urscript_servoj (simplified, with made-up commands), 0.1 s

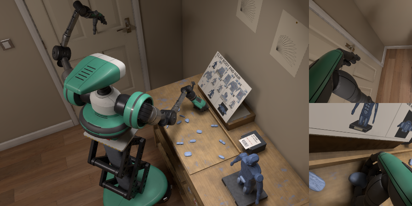R joints 35 10 -13 53 -22 -84 94, 549 -354 5, 1 0 -100, 8 -100 0, 19, tips 17 22 106, 17 68 108, 6 43 74, -10 40 66, -22 39 59. L joints 107 57 -46 96 79 -115 32, 431 306 629, 0 0 -100, -100 0 0, 96, tips 15 12 123, 21 -106 124, 4 -106 125, -13 -107 122, -28 -104 102. Torso joints 330. Base. Camera -758 -822 1633, 56 37 -74, 47 -88 -9
right: servoj([0.6123, 0.1786, -0.2271, 0.9231, -0.3767, -1.4710, 1.6347])
right: rq_move(205)
right: set_thumb([0.017, 0.022, 0.106])
right: set_index([0.017, 0.068, 0.108])
right: set_middle([0.006, 0.043, 0.074])
right: set_ring([-0.010, 0.040, 0.066])
right: set_little([-0.022, 0.039, 0.059])
left: servoj([1.8593, 0.9931, -0.8048, 1.6742, 1.3803, -2.0047, 0.5553])
left: rq_move(0)
left: set_thumb([0.015, 0.012, 0.123])
left: set_index([0.021, -0.106, 0.124])
left: set_middle([0.004, -0.106, 0.125])
left: set_ring([-0.013, -0.107, 0.122])
left: set_little([-0.028, -0.104, 0.102])
set_torso([0.330])
set_base([0.000, 0.000, 0.0000])

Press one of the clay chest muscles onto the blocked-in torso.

right: servoj([0.6130, 0.1781, -0.2270, 0.9213, -0.3760, -1.4704, 1.6345])
right: rq_move(208)
right: set_thumb([0.017, 0.024, 0.105])
right: set_index([0.017, 0.066, 0.107])
right: set_middle([0.006, 0.043, 0.073])
right: set_ring([-0.010, 0.040, 0.065])
right: set_little([-0.021, 0.039, 0.059])
set_base([0.000, 0.000, 0.0002])
